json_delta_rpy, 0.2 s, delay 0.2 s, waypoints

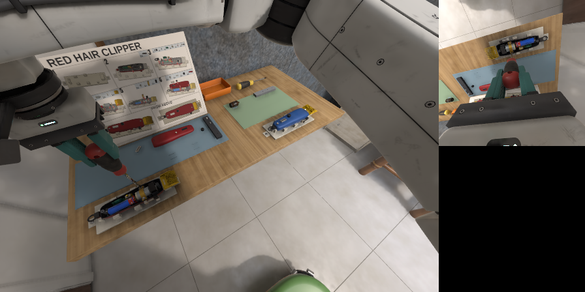R 752 292 1058, -1 0 -100, 3 100 0, 31. Base. Head -28 54. Camera 506 161 1303, 51 -27 -81, -47 -88 0

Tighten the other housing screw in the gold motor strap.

{"arm": {"position": {"x": -2.2, "y": -2.3, "z": -3.5}, "rotation": {"roll": 0.0, "pitch": 0.0, "yaw": -49.3}, "grip": 0.23}, "base": {"forward": -0.1, "left": 0.1, "turn_left": 0.0}}
